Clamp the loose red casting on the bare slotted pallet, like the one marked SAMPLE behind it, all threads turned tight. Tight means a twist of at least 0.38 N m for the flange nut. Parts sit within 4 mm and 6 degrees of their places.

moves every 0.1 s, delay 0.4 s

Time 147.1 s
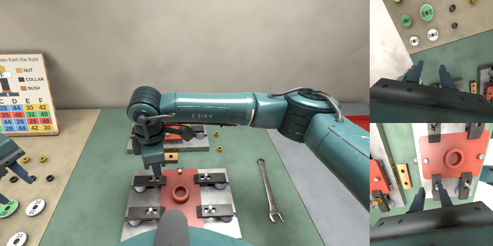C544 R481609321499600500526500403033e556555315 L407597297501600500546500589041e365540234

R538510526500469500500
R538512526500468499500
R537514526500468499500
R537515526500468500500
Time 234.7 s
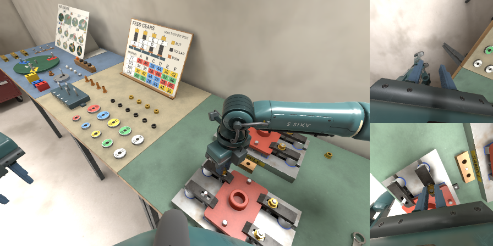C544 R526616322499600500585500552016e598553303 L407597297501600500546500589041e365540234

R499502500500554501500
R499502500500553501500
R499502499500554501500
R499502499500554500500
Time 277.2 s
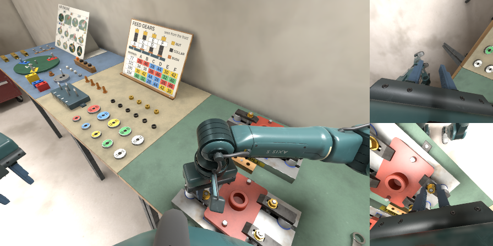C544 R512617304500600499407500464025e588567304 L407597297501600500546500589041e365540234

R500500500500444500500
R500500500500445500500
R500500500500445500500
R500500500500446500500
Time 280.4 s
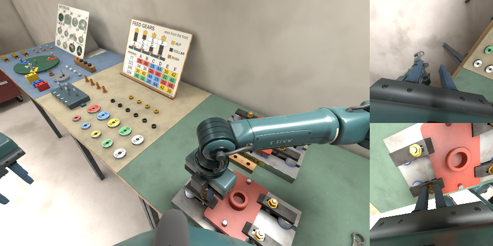C544 R512616304499600499565500424016e588556308 L407597297501600500546500589041e365540234

R500501500500557500500e501508497
R500501500500557500500
R500501500500557500500
R500501500500556500500
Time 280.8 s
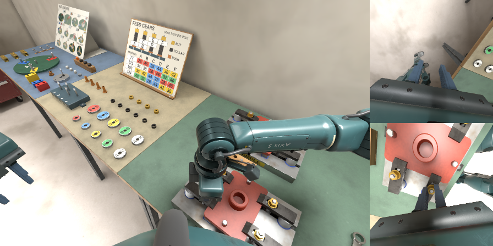C544 R512616304500600499488499401016e588561306 L407597297501600500546500589041e365540234

R500501500500556500500
R500501500500557499500
R501501500500556499500
R501501501500556499500
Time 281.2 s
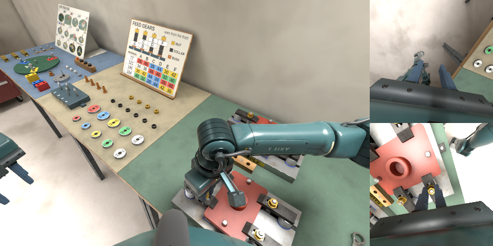C544 R512616304499600499418499442016e588565305 L407597297501600500546500589041e365540234

R501501501500557500500e499510495
R501501500500557499500
R501501500500553499500
R501501500500534499500
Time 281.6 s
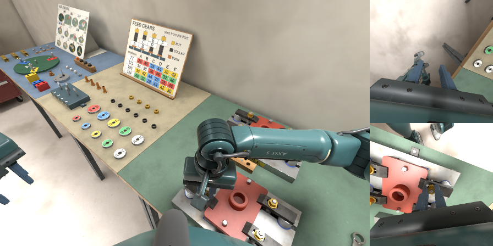C544 R512616304499600499402499520016e587570303 L408597297501600500546500589041e365540234

hold
hold
hold
R501501500500499499510
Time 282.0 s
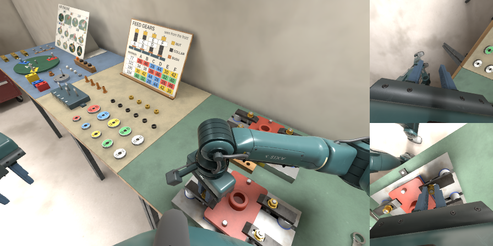C544 R512617304499600499447500585016e587575300 L407597297501600500546500589041e365540234

R501501500500495499509
R500500501500476500500
R500499501500456501500
R500500500500447500500
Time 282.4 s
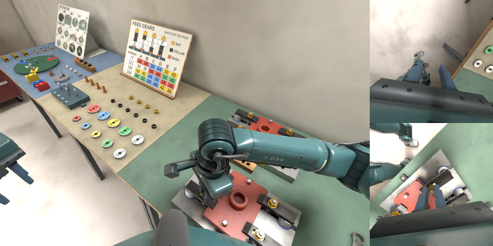C544 R512617304499600499457500590016e587576300 L407597297501600500546500589041e365540234

R500500500500446500500
R499500500500445500500
R500500500500445500500
R500500500500445501500
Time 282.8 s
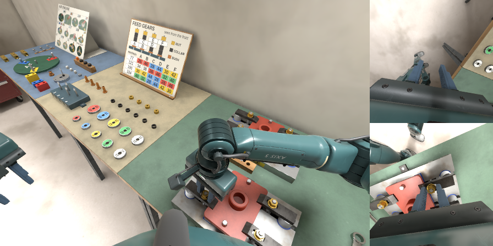C544 R512617304499600499423500564025e587574301 L407597297501600500546500589041e365540234

R500500500500445501500
R500500500500445500500
R500499500500445500500
R500500500500445500500
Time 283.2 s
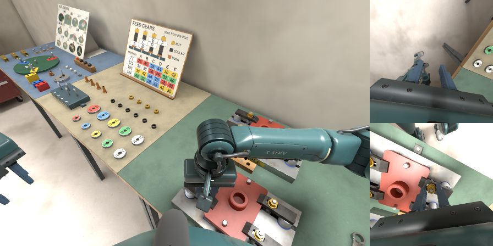C544 R512617304500600499400500499025e587569303 L407597297501600500546500589041e365540234

R500500500500445500500
R500500500500445500500
R500500500500445500500
R500500500500446500500
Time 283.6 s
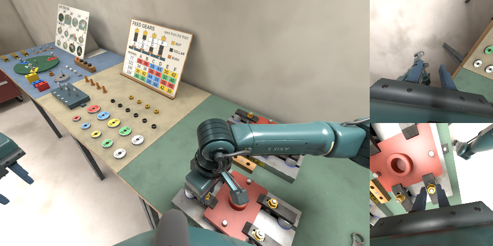C544 R512617304499600499439499421025e588564305 L407597297501600500546500589041e365540234

R500500500500445500500
R500500500500445500500
R500500500499445500500
R500499500499445500500e500488503
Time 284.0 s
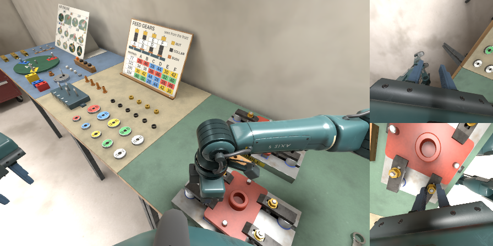C544 R512617304499600499514500401025e588560306 L407597297501600500546500589041e365540234

R499500500500445500500
R500500500500445500500
R500500500500445500500
R500500500500445500500
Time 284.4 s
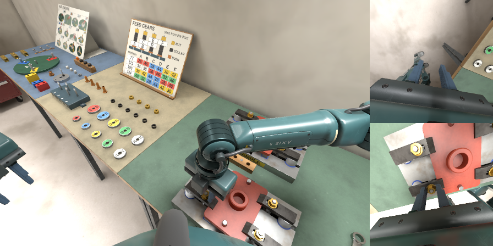C544 R512617304500600499581500441025e588556308 L407597297501600500546500589041e365540234

R500500500500445500500
R500500500500445500500
R500500500500449500500
R500500500500468500500
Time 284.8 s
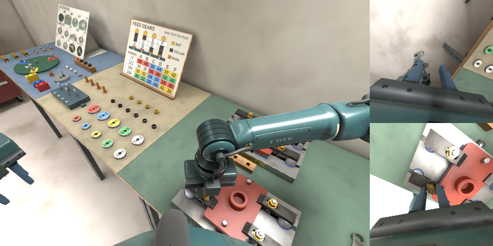C544 R512617304500600499598501518025e587552309 L407597297501600500546500589041e365540234

R500500500500487500500
hold
hold
R500500500500514500482
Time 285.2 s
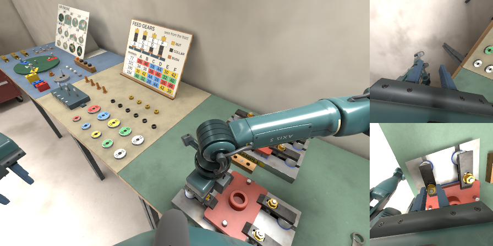C544 R512617304499600499560501580025e587549309 L407597297501600500546500589041e365540234

R500500500500529500500
R500500500500543500500
R500500500500552500500e501505499
R500500500500556500500
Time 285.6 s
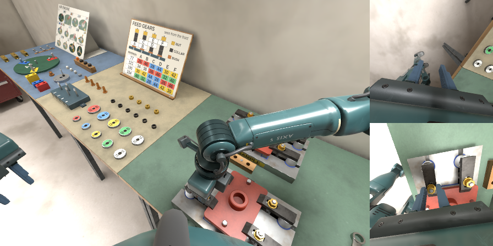C544 R512617304499600499558501582025e586548310 L407597297501600500546500589041e365540234

R500500500500557500500
R500500500500557500500
R500500500500557500500
R500500500500557500500
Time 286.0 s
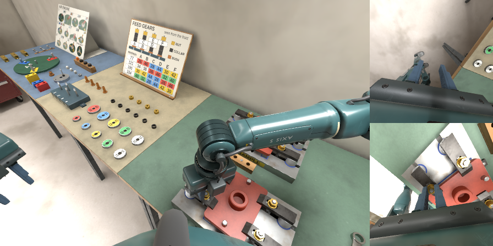C544 R512617304500600499596501530016e587551309 L407597297501600500546500589041e365540234

R500500500500557501500
R500500500500557500500e502507498
R500500500500557500500
R499500500500557500500
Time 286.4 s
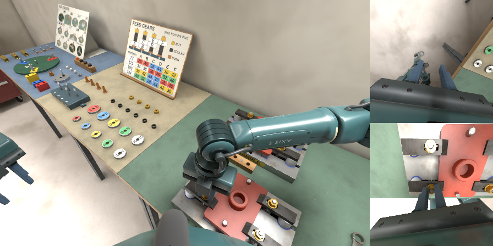C544 R512617304500600499586500449016e587554308 L407597297501600500546500589041e365540234

R500500500500557500500
R500500500500557500500
R500500500500557500500
R500500500500557500500
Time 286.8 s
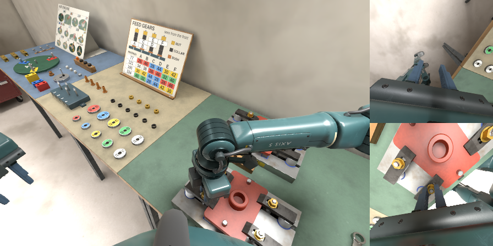C544 R512617304500600499521499402016e588558307 L407597297501600500546500589041e365540234

R500500500500557500500
R500500500500557500500e499508497
R500500500500557499500
R500500500500557499500
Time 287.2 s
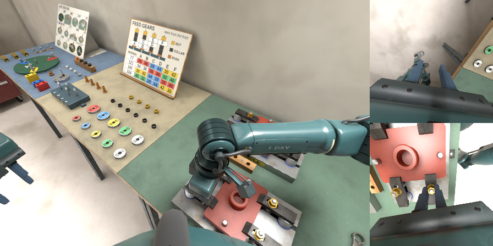C544 R512617304499600499450499413016e588563305 L407597297501600500546500589041e365540234

R500500500501557499500
R500501500501557500500
R500500500500557500500
R501500500500557500500
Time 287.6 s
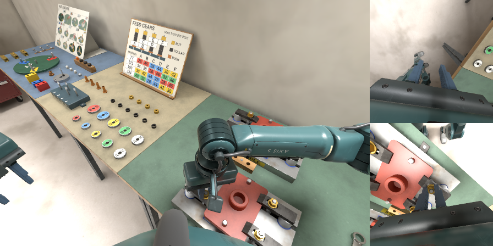C544 R512617304499600499401499489016e588567304 L407597297501600500546500589041e365540234

R501500500500553499500
R501500500500533499500
R500500500500513500500
hold
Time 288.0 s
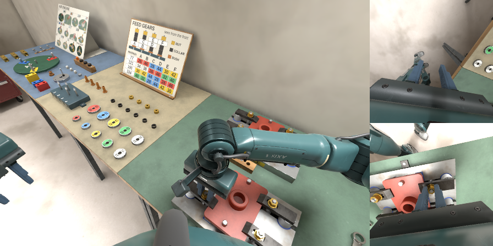C544 R512617304499600499425500566016e587573301 L407597297501600500546500589041e365540234

hold
R500500501500499500510
R500500501500494500509
R500500500500476500500
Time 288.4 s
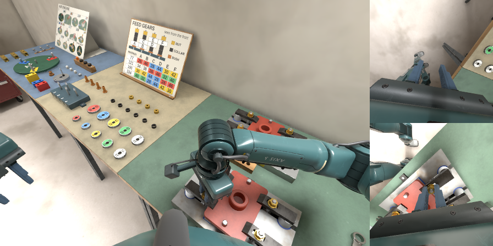C544 R512617304499600499457500590016e587577300 L407597297501600500546500589041e365540234

R500500500500457500500
R500500500500447500500
R500500500500445500500
R500500500500445500500e502483507
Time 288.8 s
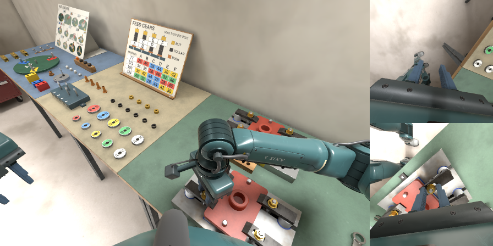C544 R512617304499600499450500587025e587576300 L407597297501600500546500589041e365540234

R500500500500445500500
R500500500500445500500
R500500499500445500500
R500500500500445501500
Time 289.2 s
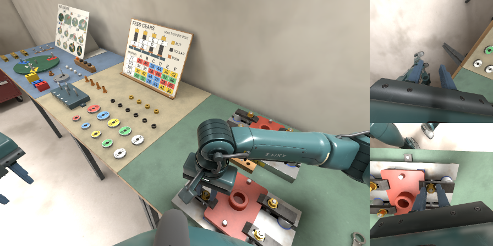C544 R512617304499600499404500529025e587572302 L407597297501600500546500589041e365540234

R500500500499445501500
R500500500500445500500
R500500500500445500500
R500500500500445500500
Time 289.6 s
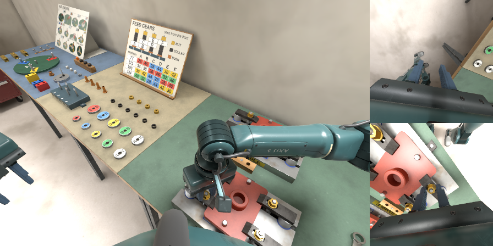C544 R512617304500600500413499451025e588566305 L407597297501600500546500589041e365540234

R500500501500445500500
R500500500500445500500
R499499500500446500500
R500500500500446500500
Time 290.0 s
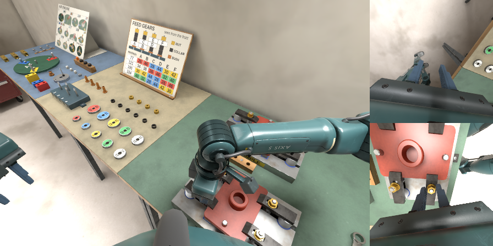C544 R512617304499600499475499403025e588561306 L407597297501600500546500589041e365540234

R500500500500445500500
R500500500500445500500
R500499500500445500500
R500500500499445500500
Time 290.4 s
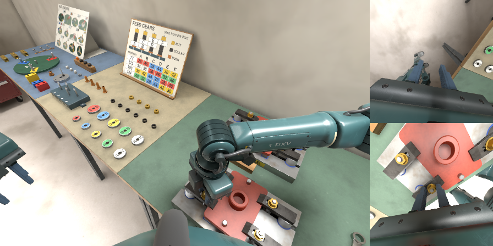C544 R512617304500600499551500414025e588557307 L407597297501600500546500589041e365540234

R500500500500445500500
R500500500500445500500
R500500500500445500500
R500500500500445500500
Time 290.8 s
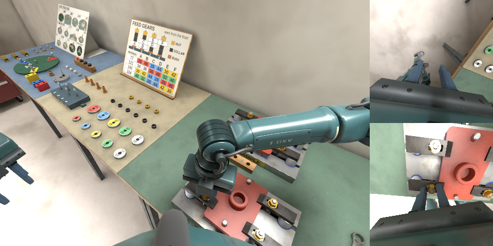C544 R512617304499600499597500478025e587554308 L407597297501600500546500589041e365540234

R500500500500449500500
R500500500500467500500
hold
Re500495501
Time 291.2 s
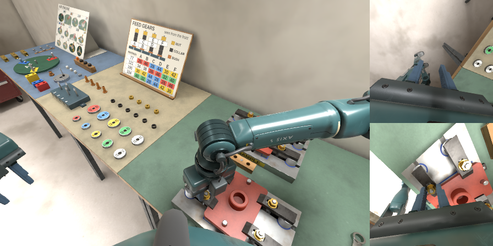C544 R512617304499600499584501555025e587550309 L407597297501600500546500589041e365540234

hold
hold
R500500500500514500482
R500500500500529500500
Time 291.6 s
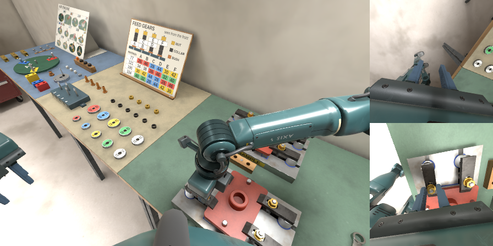C544 R512617304499600499556501583025e587548309 L407597297501600500546500589041e365540234

R500500500500542500500
R500500500500551500500
R500500500500556500500
R500500500500557500500
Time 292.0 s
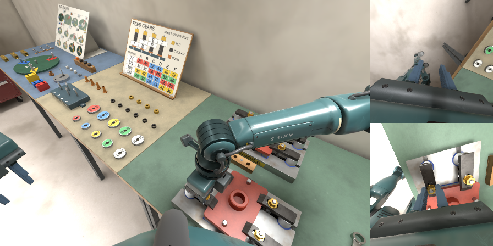C544 R512617304499600499567501574018e586547310 L407597297501600500546500589041e365540234

R500500500500557500500
R500500500500557500500
R500500500500557500500
R499500500500557501500e501506498
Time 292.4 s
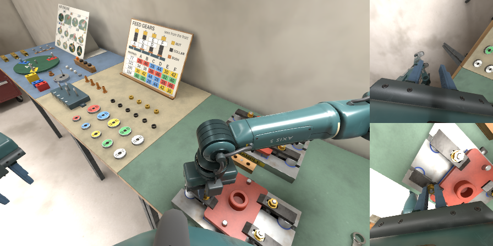C544 R512617304499600499600501509016e587551309 L407597297501600500546500589041e365540234

R499500500500557501500
R500500500500557500500
R500500499500557500500
R500500499500557500500
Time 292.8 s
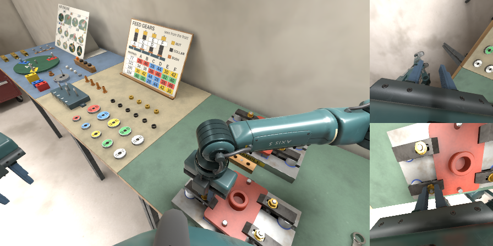C544 R512617304500600499574500433016e587555308 L407597297501600500546500589041e365540234

R500500500500557500500
R500500500500556500500
R500500500500557500500
R500500500500557500500
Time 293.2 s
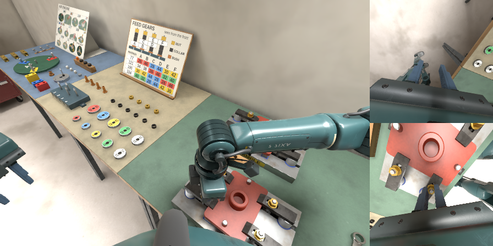C544 R512617304500600499500499400016e588559307 L407597297501600500546500589041e365540234

R500500500500557500500
R500501500500557500500e499510496
R500501500500557499500
R500500500500557499500
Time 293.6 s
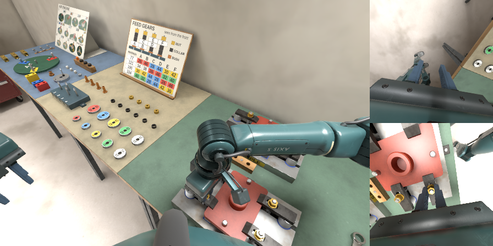C544 R512617304499600499426499432016e588564305 L407597297501600500546500589041e365540234

R501501500500557500500
R501501500500557500500
R501501500500557499500
R500501500500553499500e497510496
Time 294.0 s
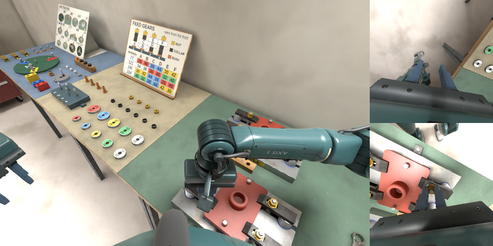C544 R512617304499600499400499509016e588569303 L407597297501600500546500589041e365540234

R500501501500534499500
hold
hold
R501501500
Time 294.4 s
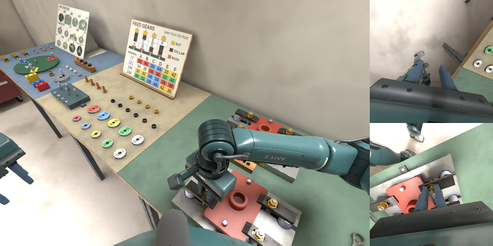C544 R512617304499600499439500579016e587575301 L407597297501600500546500589041e365540234

R501501500501499500500
R501501500500491500500
R501501500500485500510
R500501501500488500509
hold
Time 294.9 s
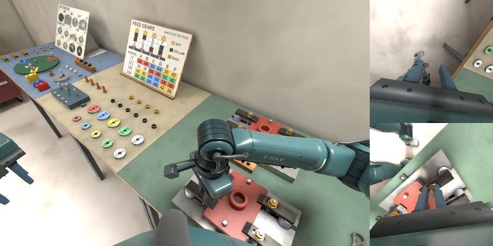C544 R512617304499600499456501590016e587576300 L407597297501600500546500589041e365540234

hold
R500499499500496500500
R500499500500477500500
R500500500500457500500
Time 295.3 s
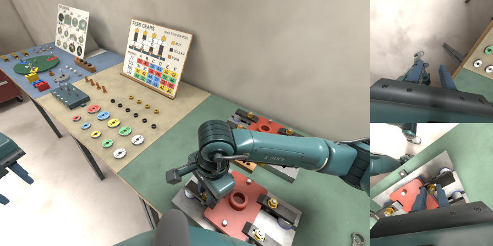C544 R512617304499600499443500582025e587575300 L407597297501600500546500589041e365540234

R500500500500447500500
R500500500500445501500
R500500500500446500500
R500500500500445500500
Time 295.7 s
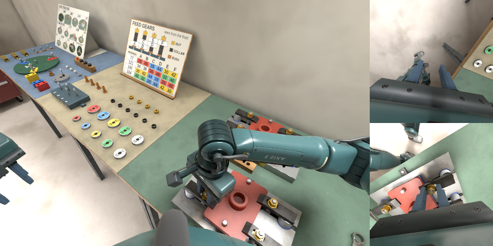C544 R512617304499600499438500578025e587574301 L407597297501600500546500589041e365540234

R499500500500445500500
R500500500500445501500
R500500500500445501500
R500500500500445500500
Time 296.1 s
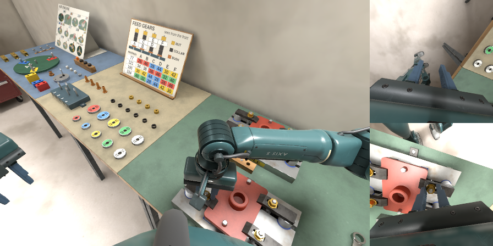C544 R512617304500600499400500504025e588569303 L407597297501600500546500589041e365540234

R500500500500445500500
R500500501500445500500
R500500500500445500500
R500500500500445500500
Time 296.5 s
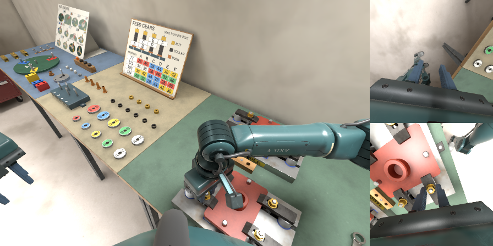C544 R512617304499600499428499431025e588564305 L407597297501600500546500589041e365540234

R500499500500445500500
R500499500500445500500e499486504
R500500500500445500500
R500500500500445500500
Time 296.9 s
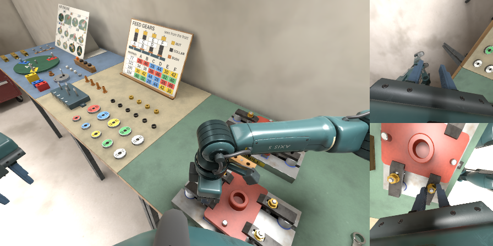C544 R512617304499600499500499400025e588560306 L407597297501600500546500589041e365540234

R500500500499445500500
R500500500500444500500
R500500500500445500500
R499500500500445500500
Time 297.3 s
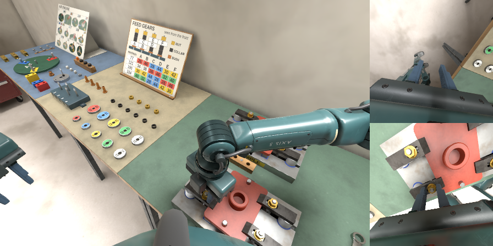C544 R512617304499600500572500431025e587555308 L407597297501600500546500589041e365540234

R500500500500445500500
R500500500500445500500
R500500500500445500500
R500500500500448500500
